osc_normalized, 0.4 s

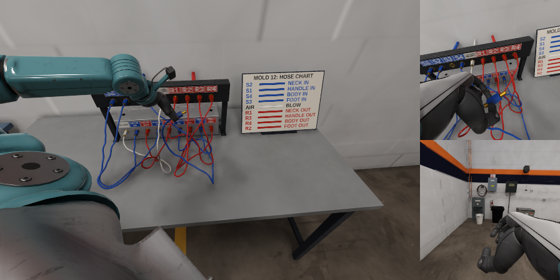R 395 -476 1066, 68 21 -71, 52 -81 26, 16, tips 17 25 106, 17 69 108, 6 43 74. L 390 464 1105, 31 -40 -86, -44 -87 24, 4, tips 18 -34 106, 19 -60 108, 6 -45 62. Base. Head 42 42. Camera 105 56 1449, 55 50 -67, 67 -74 0

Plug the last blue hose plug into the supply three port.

[0.000, 0.000, 0.000, 0.000, 0.000, 0.000, 0.66, 0.000, 0.000, 0.000, 0.000, 0.000, 0.000, 0.000, 0.000, 0.000, -0.093, 0.281, -0.012, -0.020, 0.094, 0.443, 1.00, 0.000, 0.000, 0.000, 0.000, 0.000, 0.000, 0.000, 0.000, 0.000, 0.000, 0.000, 0.000, 0.000, 0.000]
